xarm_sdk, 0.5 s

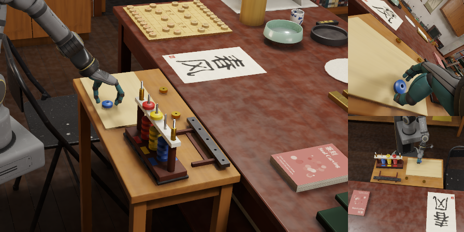R 456 -1 30, 0 -1 -100, 76 -65 0, 43, tips 12 12 104, 20 67 105, 6 67 105. Base. Camera -472 -1236 944, 60 60 -53, 74 -67 6
arm.set_servo_cartesian([455.8, -0.7, 30.2, 179.8, 0.3, 49.5])
arm.set_gripper_position(454)
arm.move_thumb(12.5, 11.7, 104.1)
arm.move_index(19.7, 67.5, 104.8)
arm.move_middle(5.8, 67.1, 105.0)
base.move(0.0, 0.0, 0.0)

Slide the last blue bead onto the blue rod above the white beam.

arm.set_servo_cartesian([456.1, -0.6, 23.4, 179.8, 0.3, 49.4])
arm.set_gripper_position(341)
arm.move_thumb(12.6, 15.8, 105.1)
arm.move_index(19.7, 63.1, 105.9)
arm.move_middle(4.8, 62.4, 105.0)
base.move(0.0, 0.2, 0.0)
